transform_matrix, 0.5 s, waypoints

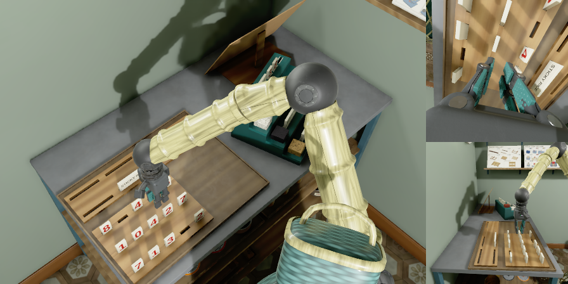R 649 77 119, 0 -1 -100, 97 23 0, 22. Base. Camera -47 294 1337, 52 -31 -80, -52 -85 0
matrix: -0.231 0.973 0.000 0.649 0.973 0.231 -0.006 0.077 -0.006 -0.001 -1.000 0.119; gripper: 0.022
base: 0.000 0.000 0.000

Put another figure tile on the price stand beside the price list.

matrix: -0.195 0.981 0.004 0.611 0.981 0.195 -0.006 0.167 -0.007 0.003 -1.000 0.092
